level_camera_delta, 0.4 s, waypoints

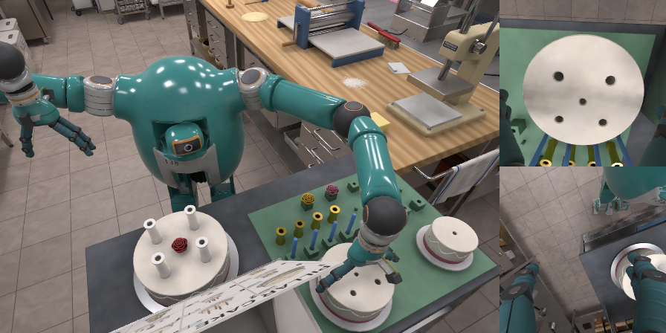R -490 489 558, 0 100 0, 100 0 8, 126, tips 0 -75 146, 12 74 147, -12 74 147. L 237 688 320, 1 100 0, -92 1 -39, 126, tips 0 102 126, 12 -102 129, -12 -102 129. Base. Camera 786, -2 71 71, 100 2 0

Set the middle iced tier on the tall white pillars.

R500500500 L500518500500500500499t500500500i500499499m500500500
